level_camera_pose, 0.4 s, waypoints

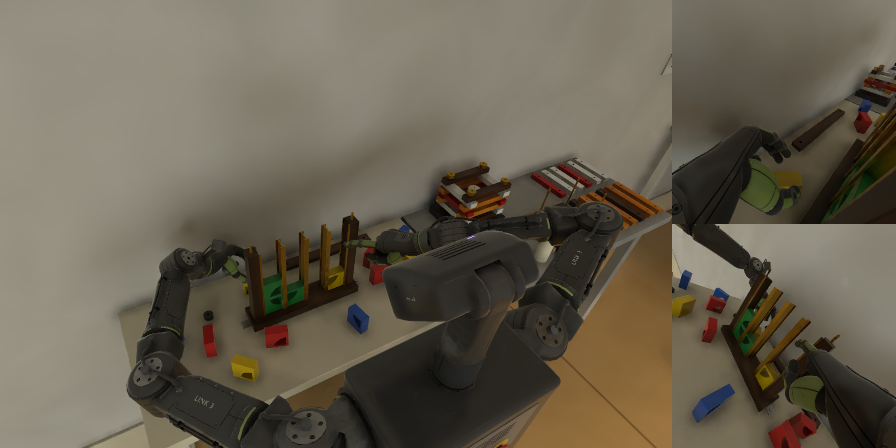R 149 814 776, -24 96 11, -87 -27 41, 0, tips 28 84 87, 27 143 97, 6 40 64, -10 38 59, -21 38 54. L -179 888 811, 67 74 3, 5 0 -100, 40, tips 15 -19 124, 24 -74 125, 6 -75 125, -10 -40 66, -21 -39 60. Base. Camera 1736, 3 66 75, 100 -5 0
R537704444476596511413473541000t500500500i500500500m500500500r500500500l500500500 L455722453567574503505500400040t500500500i500500500m500500500r500500500l500500500 B500500500

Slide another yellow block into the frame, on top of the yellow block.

R537703445476596511413473542000t500499501i500501499m500499501r500500501 L455731453567574502505499400040t500501500m500499500l501500499
